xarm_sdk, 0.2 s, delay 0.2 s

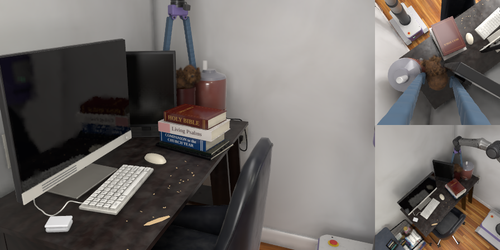R 973 -39 984, 0 0 -100, 68 73 0, 112. Camera 322 1404 1270, 37 -87 -32, -92 -39 -1
arm.set_servo_cartesian([973.0, -39.4, 983.9, 179.8, 0.2, 137.3])
arm.set_gripper_position(499)

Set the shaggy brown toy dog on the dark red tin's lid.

arm.set_servo_cartesian([972.4, -39.4, 1008.6, 179.9, 0.2, 137.2])
